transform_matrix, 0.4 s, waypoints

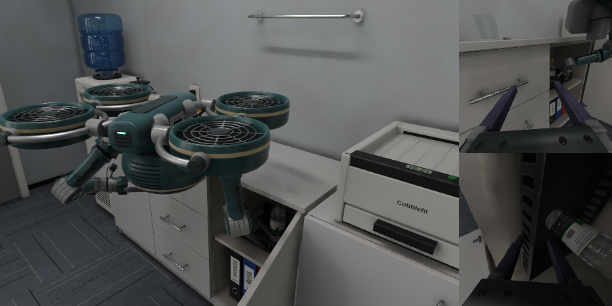R 255 -293 485, 33 -56 -76, 74 -35 58, 51. L 197 197 700, 50 -86 -11, -86 -51 2, 80. Camera -889 -497 1357, 88 28 -38, 30 -95 0
right matrix: 0.585 0.740 0.332 0.255 0.754 -0.346 -0.558 -0.293 -0.298 0.577 -0.761 0.485; gripper: 0.051
left matrix: 0.070 -0.862 0.503 0.197 -0.083 -0.507 -0.858 0.197 0.994 0.018 -0.107 0.700; gripper: 0.080

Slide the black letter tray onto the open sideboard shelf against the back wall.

right matrix: 0.588 0.735 0.338 0.278 0.753 -0.345 -0.560 -0.305 -0.295 0.584 -0.756 0.487; gripper: 0.050
left matrix: 0.069 -0.862 0.503 0.199 -0.082 -0.507 -0.858 0.196 0.994 0.017 -0.106 0.700
